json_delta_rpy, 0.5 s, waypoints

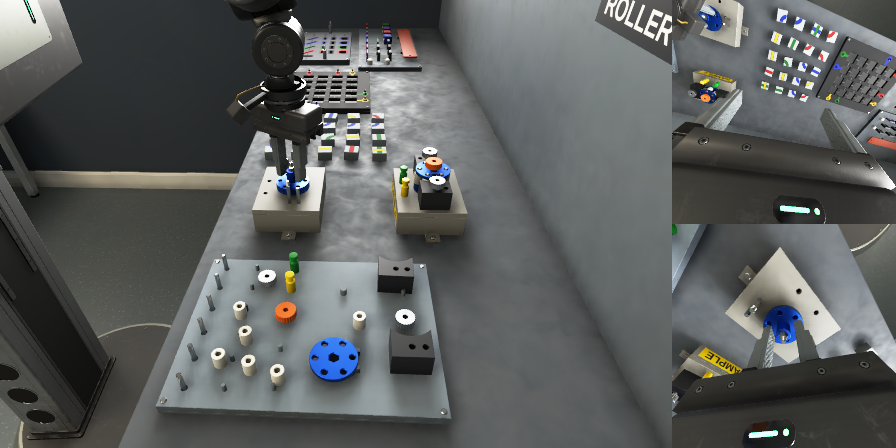R 512 -4 66, 0 0 -100, -82 57 0, 29. L 591 229 332, 0 0 -100, 0 100 0, 110. Base. Camera 573 -646 449, 2 79 -62, 100 -3 -2

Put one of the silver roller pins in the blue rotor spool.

{"right": {"position": {"x": -14.9, "y": -26.7, "z": 61.8}, "rotation": {"roll": 0.0, "pitch": 0.0, "yaw": 13.1}}, "left": {"position": {"x": -0.1, "y": 0.1, "z": 0.0}}, "base": {"forward": 0.1, "left": 0.0, "turn_left": 0.0}}
